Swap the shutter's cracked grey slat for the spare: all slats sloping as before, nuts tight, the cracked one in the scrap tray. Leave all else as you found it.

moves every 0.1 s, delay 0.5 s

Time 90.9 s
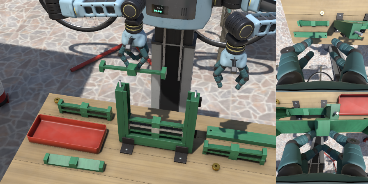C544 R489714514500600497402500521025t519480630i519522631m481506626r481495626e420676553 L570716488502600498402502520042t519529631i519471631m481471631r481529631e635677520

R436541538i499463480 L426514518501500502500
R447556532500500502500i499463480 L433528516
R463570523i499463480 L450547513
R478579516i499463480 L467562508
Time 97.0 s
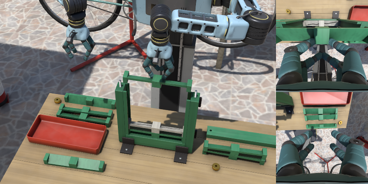C544 R440727542496600496403497523042t519471631i519529631m481528631r481471631e407680611 L516715500500600500402500521025t519520630i519479631m481495626r481505626e592672504

R521475490 L527483495499500500500
R540470479 L550482490
R557474470501500499500 L569488486499500500500
R570481463 L581494483498500500500
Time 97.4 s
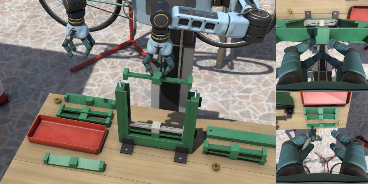C544 R440726541496600496403497523042t519471631i519529631m481528631r481471631e407680611 L516713500500600500402500521025t519520630i519479631m481495626r481505626e592672504

R577488459501499499500 L587498482
R579494459501499498500e529495401 L589499482
R580498459501499498500e539493407 L589500483499500499500
R579499460 L588503484498501499500
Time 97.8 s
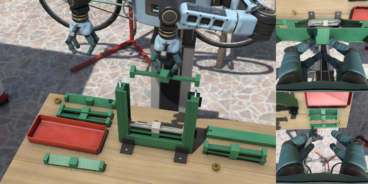C544 R449719536496600496403497523042t519471631i519529631m481528631r481471631e405680597 L528709497500600499402500521025t519520630i519479631m481495626r481505626e603671505

R580500459500499498500 L587509484
R579501459500499498500 L583522484
R578504458 L577536485499500499500
R574516461500499498500 L563553488t499478491i500535482
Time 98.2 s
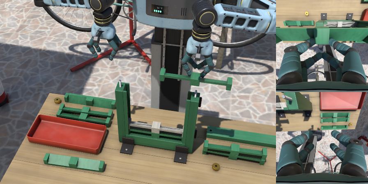C544 R473716523498600498402498522042t519471631i519529631m481528631r481471631e412678566 L555709491499600497402500521025t519520630i519479631m481495626r481505626e626674514

R566531464 L548567492
R549552474 L530578496
R530569483499500499500 L516584499
R514582492 L506587501e502515504
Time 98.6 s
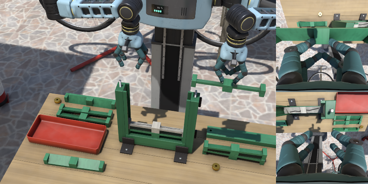C544 R497716510499600500402499521042t519471631i519529631m481528631r481471631e431676543 L580714486499600496402500522025t519520630i519479631m481495626r481505626e643678528

R504588497 L501588502e497516497
R500590500 L500589502e494516492
R499589501 L500588502
R498583502 L500582503
